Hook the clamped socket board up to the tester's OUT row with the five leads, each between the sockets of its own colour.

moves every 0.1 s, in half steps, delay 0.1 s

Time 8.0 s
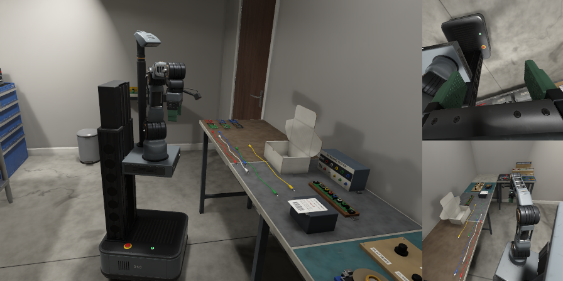C521 R469581532500600501495501400094e435547608

hold
B500500498
B501500492
B502500483
B504500474
B505500466
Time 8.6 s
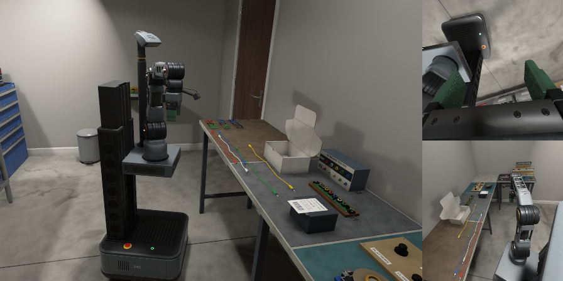C521 R467581531500600501492501400094e436547607

B506500458
R498500499 B507500451
B508500445
B509500438
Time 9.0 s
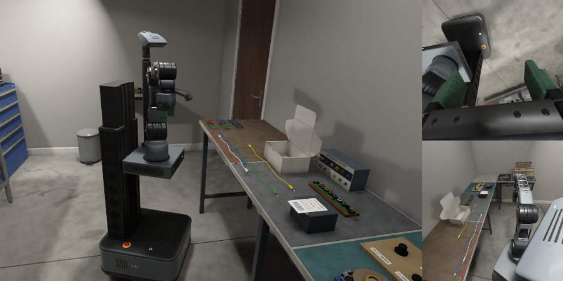C521 R459581524500600501480501402094e437547604

B510499432
B511499427
B511499423
B511499420
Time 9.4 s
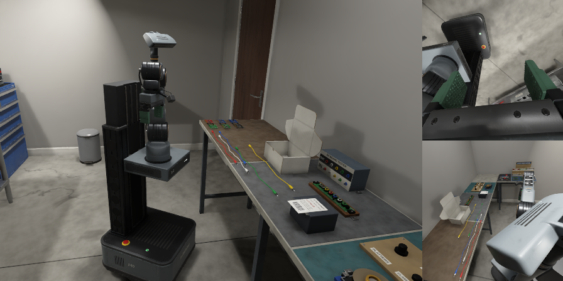C521 R443581517500600501461501408094e438547600

R498500499 B512499416
B513499414
B513499412
B513499412
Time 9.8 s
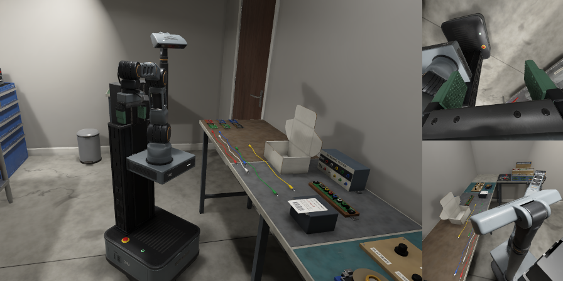C521 R423581513500600501440501420094e438547594

B512499412
B512499413
B512499416
B512499419
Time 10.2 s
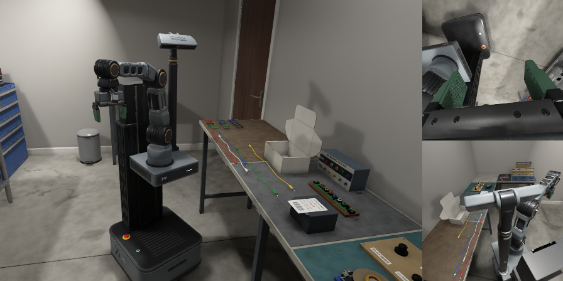C521 R402581514501600501422501437094e436547589

B511499423
B511499427
B510499433
B509499438
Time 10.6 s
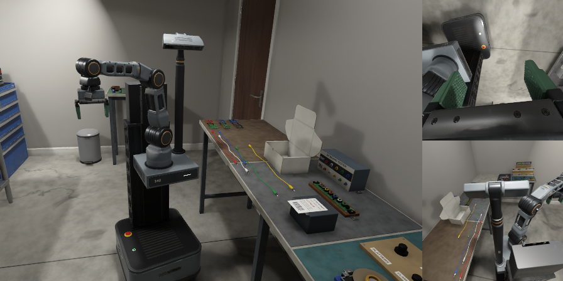C521 R384581518501600501410501456094e434547584

B508499445
B507499452
R503500499 B506499460
B505499466
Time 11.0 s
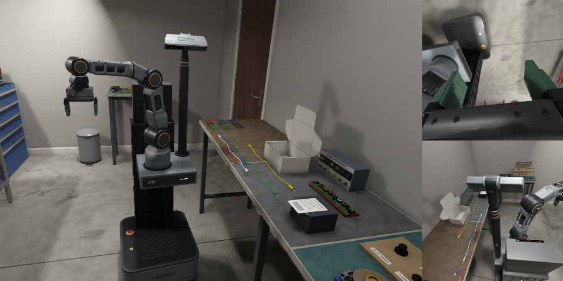C521 R372581524501600501404501471094e432547582

B504499474
B502500483
R501500498 B501500492
B503500497
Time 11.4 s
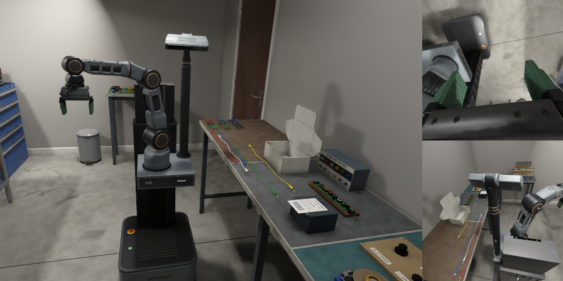C521 R367581527501600501403501477094e431547581

B509500499
B518500500
B528500501
B537500502
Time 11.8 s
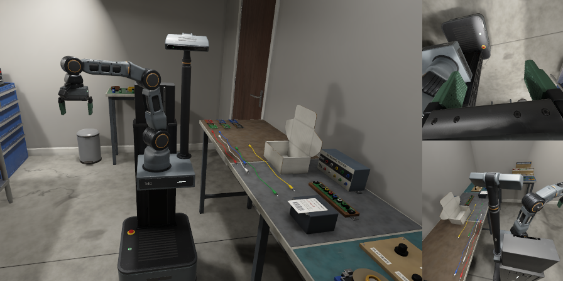C521 R368581523501600500403501478094e432547574

B546500503
B553500503
B559500503
B563500502
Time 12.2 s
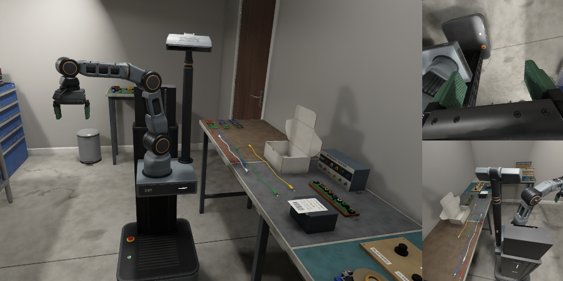C521 R373581503501600501403501477094e437547554

B568500501
B571500501
B573500501
B574500501
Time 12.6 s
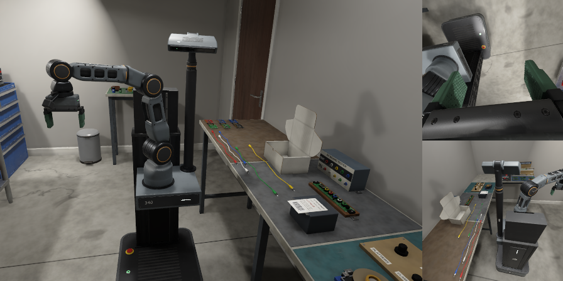C521 R379581475501600501403501477094e444547525

B572500501
B569500500
B565500500
B561500500
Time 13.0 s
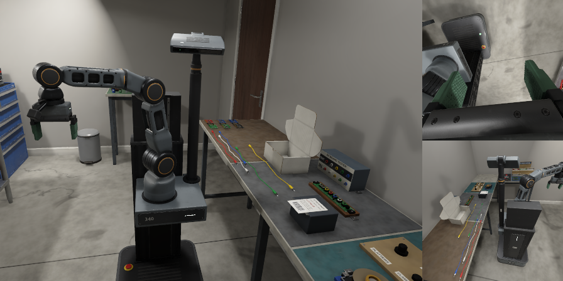C521 R386581447501600501403501477094e450547497

B555500501
B548500500
B539500500
B531500500
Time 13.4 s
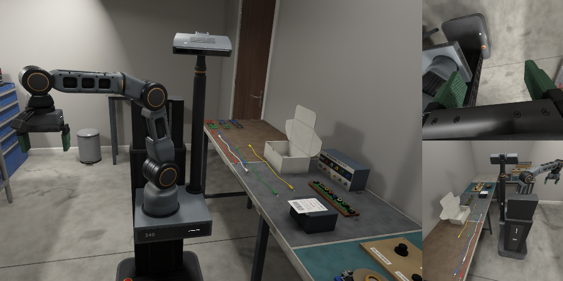C521 R391581425501600501403501477094e455547477

B522500500
B513500500
B504500501
B501500505
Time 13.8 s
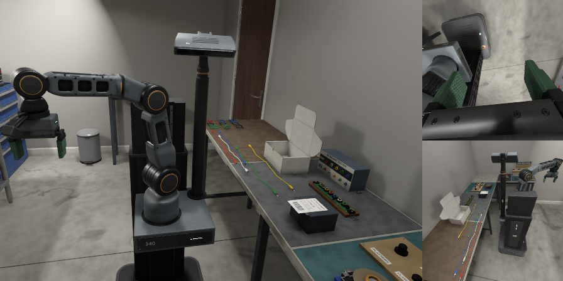C521 R394582417501600501403501477094e457547471

B502500511
B504500519
B505500527
B506500534
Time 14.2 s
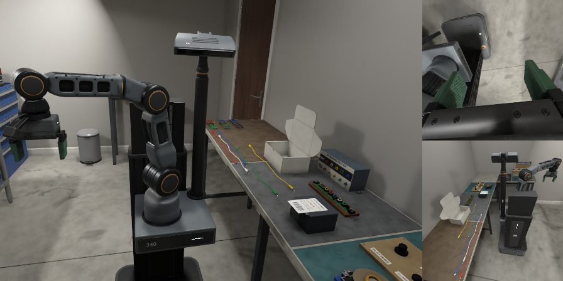C521 R397581413501600501404501473094e458547470

B507500541
R501500498 B509500548
B510501554
B511501559
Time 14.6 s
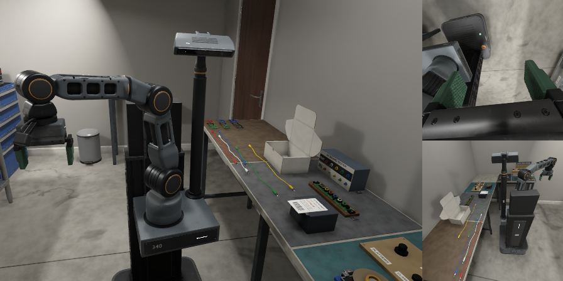C521 R408581403501600501408501461094e462547466

B512501565
B513501569
B514501574
R502500501 B514501578
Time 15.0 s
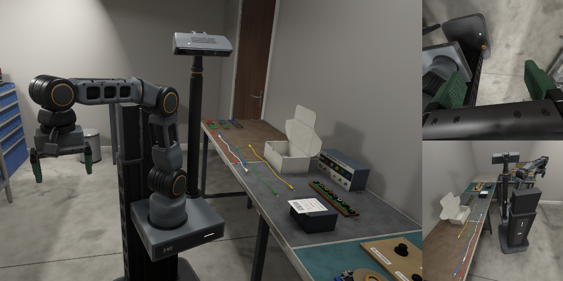C521 R427581390501600501417501445094e469547462

B515501581
B515501584
R501500498 B516502586
B516502589
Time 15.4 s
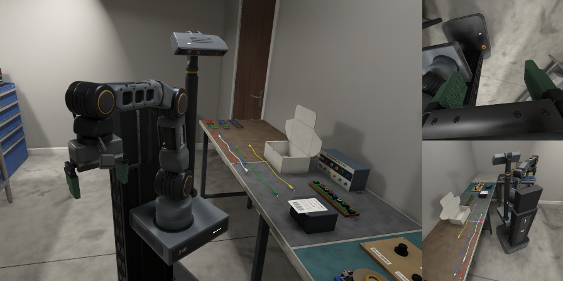C521 R454582379500600501432501427094e478547459

B517502588
B516502588
B516502588
B516502587
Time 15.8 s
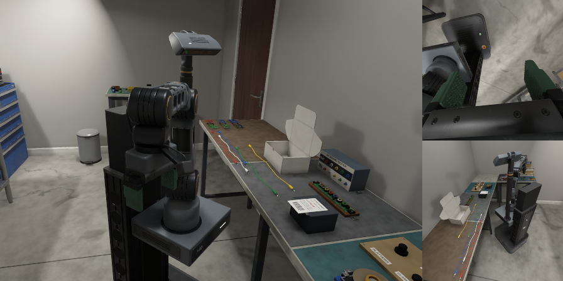C521 R486582374500600501453501412094e489547458

B517502586
B516502584
B515502581
B514502578
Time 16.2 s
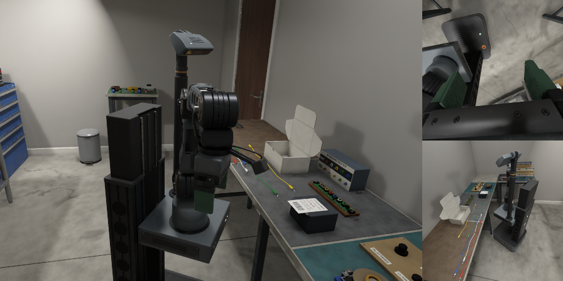C521 R517582378500600501476501403094e499547459

B514501574
B513501570
B512501566
B511501562
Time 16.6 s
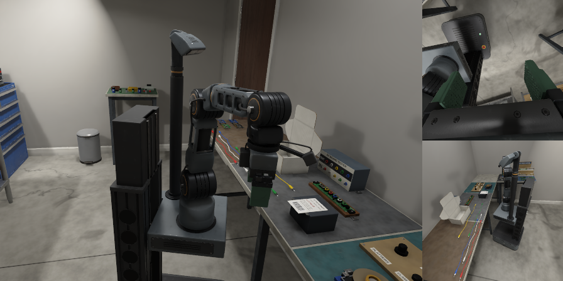C521 R542581387500600501497501400094e507547463

B510501555
B509501549
B508501543
R498500499 B507501536
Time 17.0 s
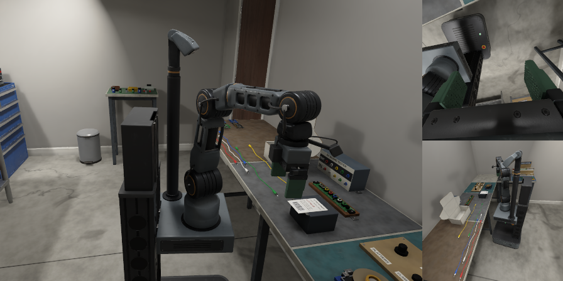C521 R559581397499600501513501401094e512547466

B505501530
B504501523
B503501516
R498500499 B501501509
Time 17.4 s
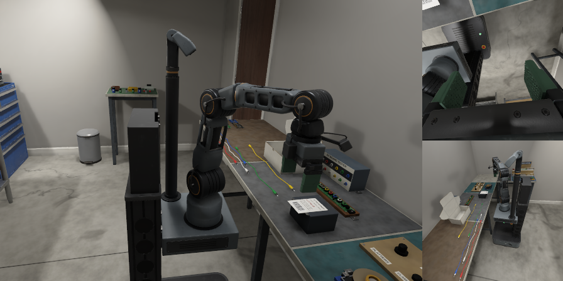C521 R566581403499600501521501402094e514547468

hold
R498498499
hold
hold
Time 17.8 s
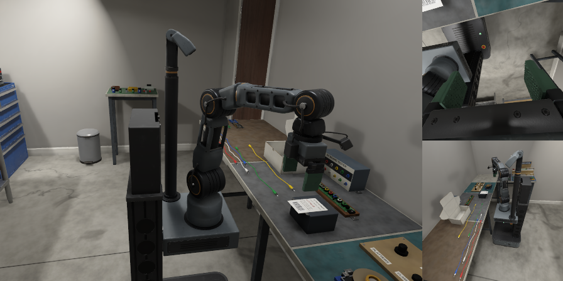C521 R567581404499600501522501402094e514547468

hold
R506506519500500500460 B500500500
R514512542501500498460
R520516568500500496460
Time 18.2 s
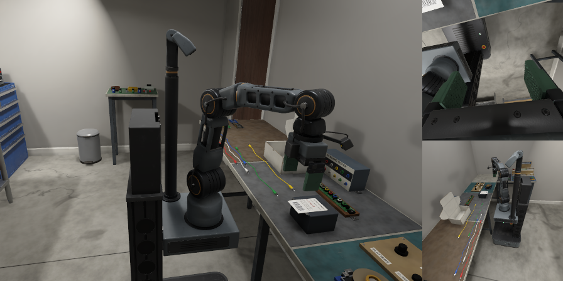C521 R568582406499600501522501402094e513547470

R528522583500500496500
R530526596503500495460
R534528602503502495460
R534526607501502494500
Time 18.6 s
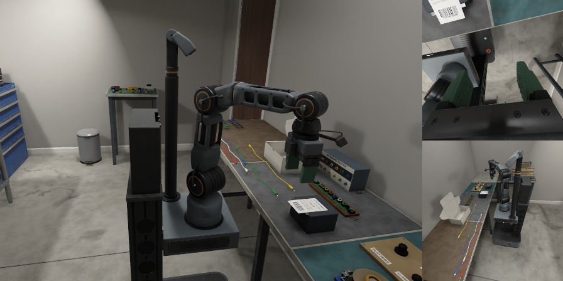C521 R574587424503600501521501402063e506546477

R534528607501500494500
R535528605503500495500
R535528605503500495500
R535528605503500495500
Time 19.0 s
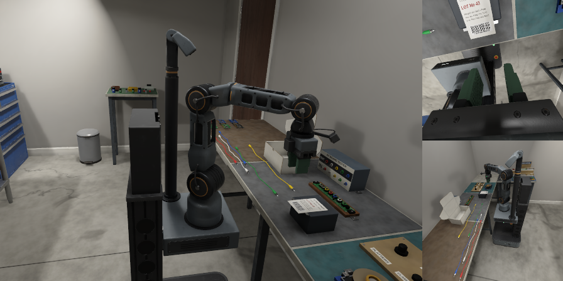C521 R580593446506600501521500402036e499547479

R534528607503500495500
R535528605503500495500
R536526606503502495500
R536528606504502493500
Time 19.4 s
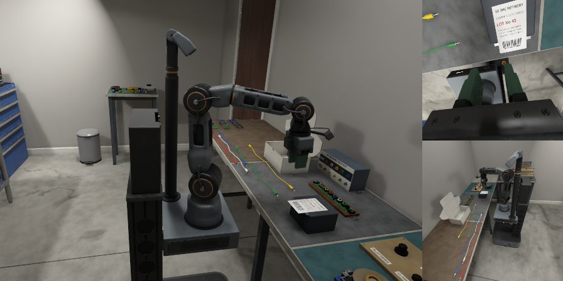C521 R587599467509600502521500402036e499547477

R536528606504500493500
R535528605503500495500
R535528608503500495500
R536528606501500494500
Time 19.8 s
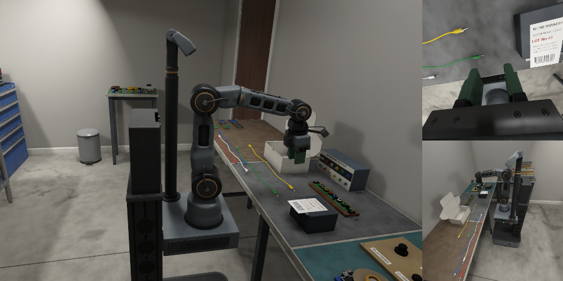C521 R594605489513599503520500402036e505546476

R536526606501500494500
R535528608503500495500
R536528606503500495500
R536528606503502495500
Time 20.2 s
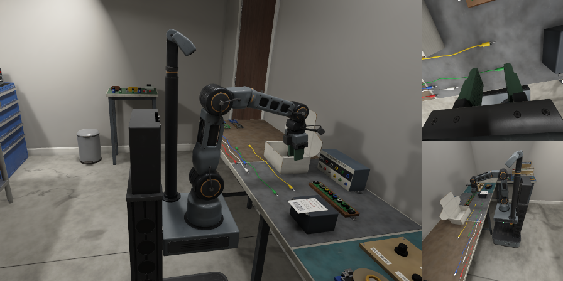C521 R601610511517598503520500402036e516547480

R535528608503502495500
R535528608503500495500
R536528606501500494500
R533526595501500494500
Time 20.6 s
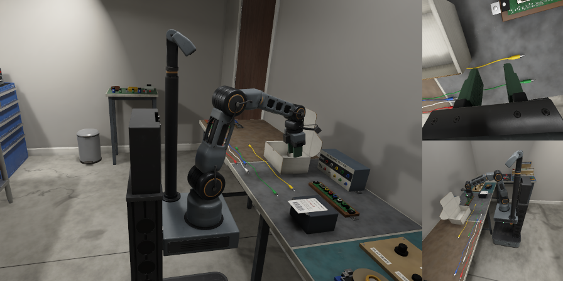C521 R608616533520598504519500402036e528550489

R529522581
R521516561502500496500
R517510541
R509504521
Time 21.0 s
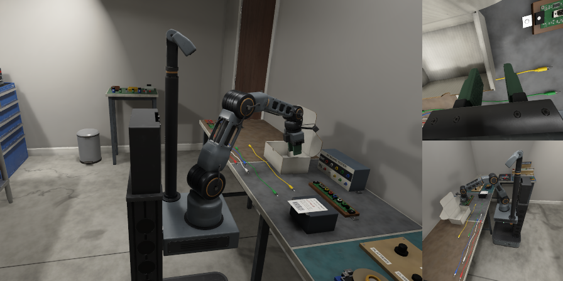C521 R613620548523597504519500402036e535554497

hold
hold
hold
R503520499501498498500
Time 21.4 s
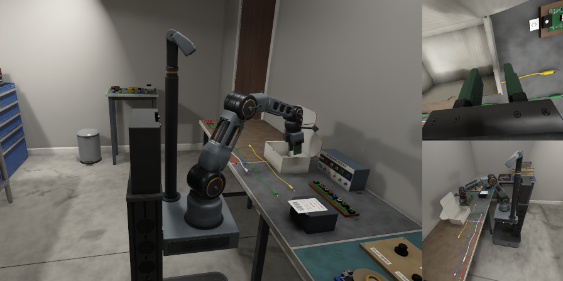C521 R614621550523597504519500402036e536555497

R504540500501496498500
R504552500
R503554499
R500548500
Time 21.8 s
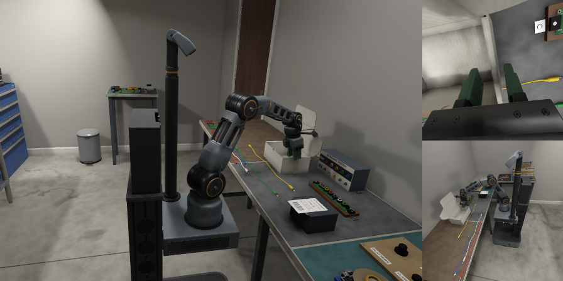C521 R614630550524597505520500402036e538556499

R500538500
R500520500
hold
R500500500
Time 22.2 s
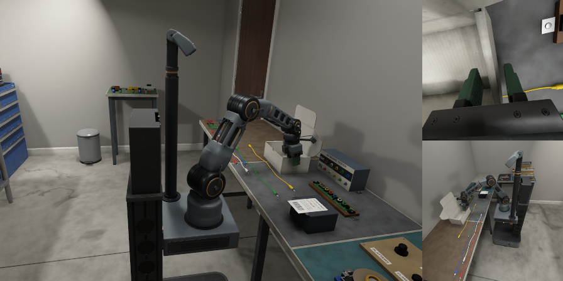C521 R614636550524597505520500402036e539557500

R500500500500500500497
hold
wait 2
R500498500500500500497
R500498500500500500497
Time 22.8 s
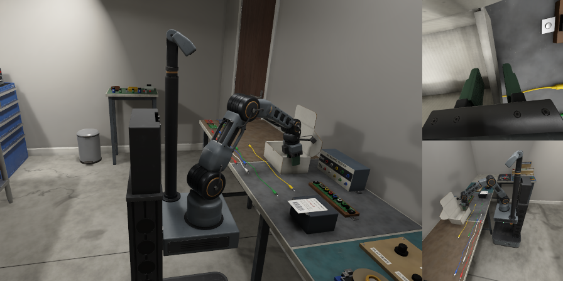C521 R614636550524597505520500402032e539557500

R500500500500500500497
R500500500500500500497
R500500500500500500497
R500500500500500500497
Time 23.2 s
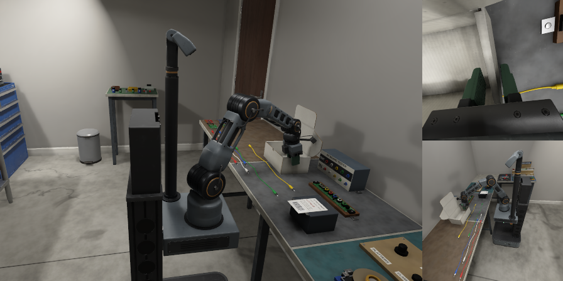C521 R614635550524597505520500402026e539557500

R500500500500500500497
R500500500500500500497
R500500500500500500497
R500500500500500500497
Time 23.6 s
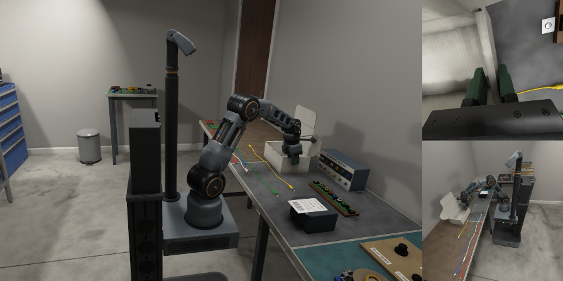C521 R614635550524597505520500402020e539557500

R500500500500500500497
R500500500500500500497
R500500500500500500497
R500500500500500500497
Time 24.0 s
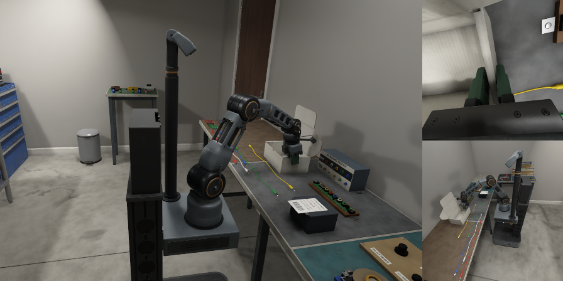C521 R614635550524597505520500402014e539557500

R500500500500500500497
R500500500500500500497
hold
R500500500500500500497
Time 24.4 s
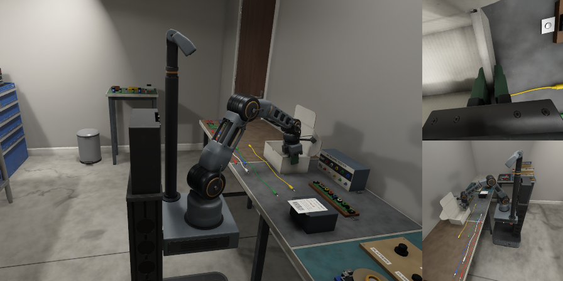C521 R614635550524597505520500402010e539557500

hold
hold
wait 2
R501500510
R504500522
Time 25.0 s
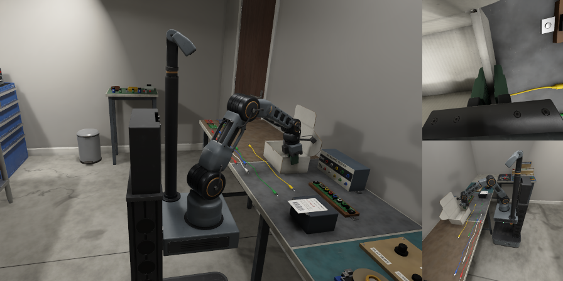C521 R614635551524597505520500402009e539557500

R508500536
R509500546
R510500558
R511500567
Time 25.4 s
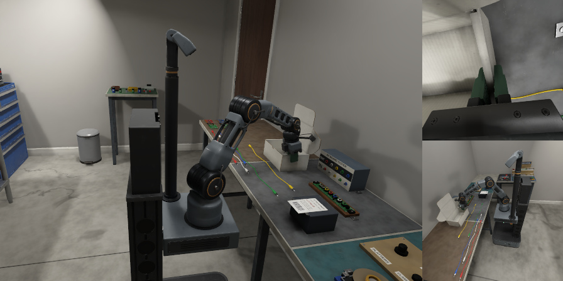C521 R616635560524597505520500402009e542561505

R512500575
R513500577
R514498576
R512500570
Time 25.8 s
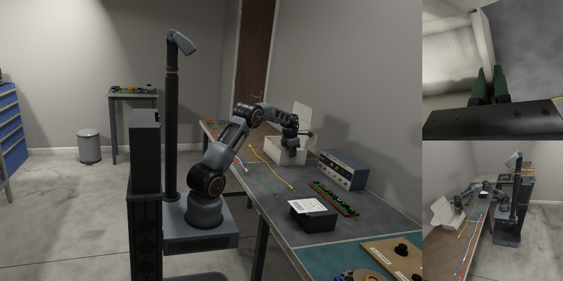C521 R619635576524597505520500402009e547570515

R510500558
R508500548
R506500535
R505500525
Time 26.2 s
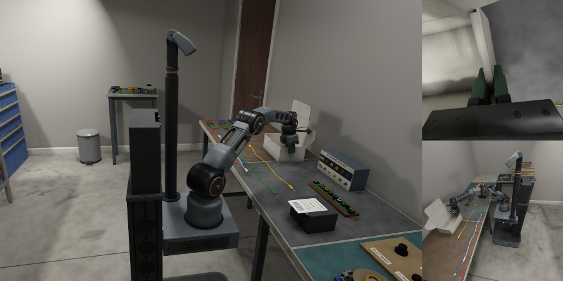C521 R621636586524597505520500402009e551578522

hold
hold
R500498500
hold
hold
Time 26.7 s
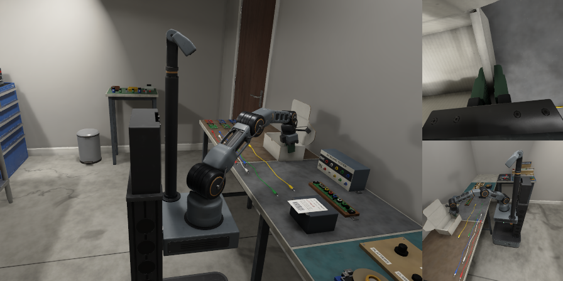C521 R621636588524597505520500402009e551580523

hold
hold
hold
R503498499
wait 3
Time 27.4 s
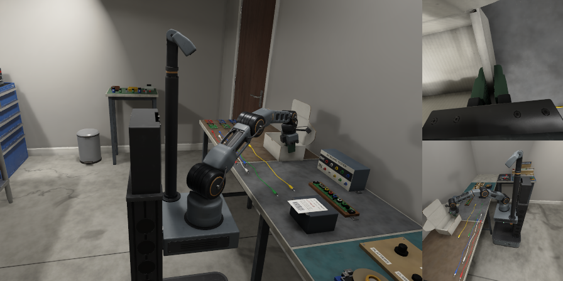C521 R621635587524597505520500402009e551580523

R500498500502500501523
hold
hold
hold
hold
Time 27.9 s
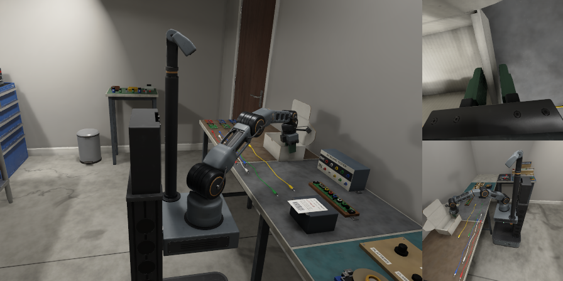C521 R621635587524597505520500402032e551580523

hold
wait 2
R498482499
R499460497500500500492
R497440489500506500500
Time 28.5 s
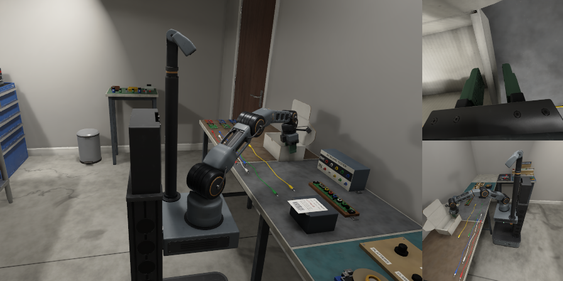C521 R621633587524597505520500402032e551579523

R495440475500514500500
R487464443500532500500
R479490412500552500500
R474506395499562502500
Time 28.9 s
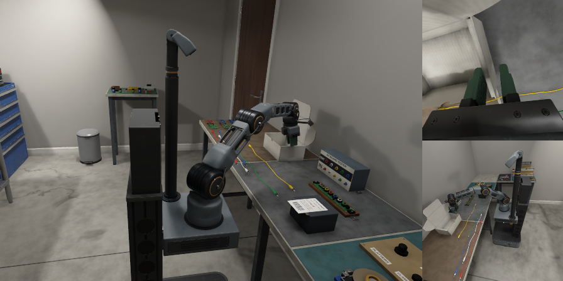C521 R619624579524597501504500400024e547570516

R475510391499564502500
R475510391499564502500
R475510391500564500500
R474508393500562500500
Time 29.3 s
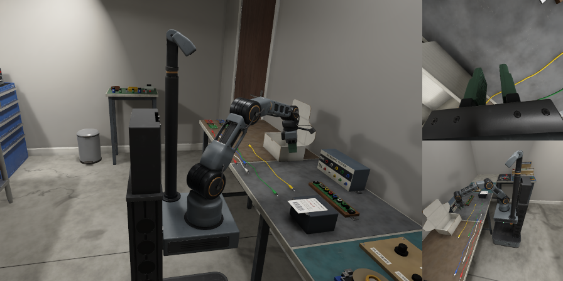C521 R614625557522597491459500409024e540559505

R474510393499564502500
R473508395499564502500
R471510394499564502500
R473508395500562500500
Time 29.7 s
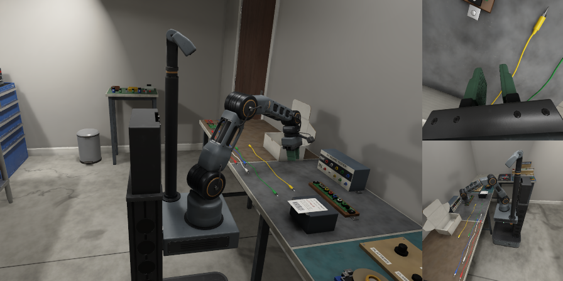C521 R608627535516597482423500436024e534553495

R473510397500562500500
R478518411499554502500
R482528431499540502500
R491532461499524502500
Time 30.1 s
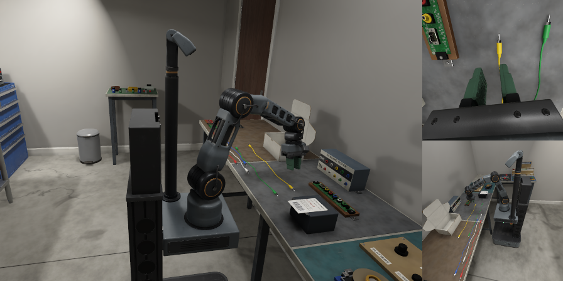C521 R603630515507597477404500472024e530550488

R497530485
R499520497
R500508500
hold
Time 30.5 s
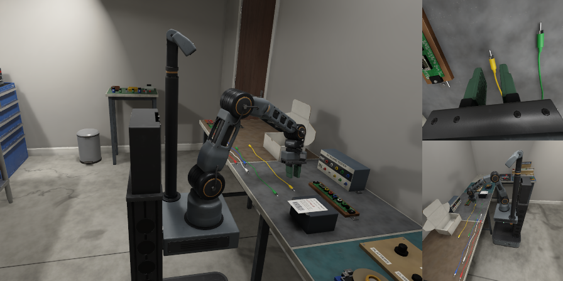C521 R602635511505597476402500478024e531551488

hold
hold
R502516501
R502534501500498500500
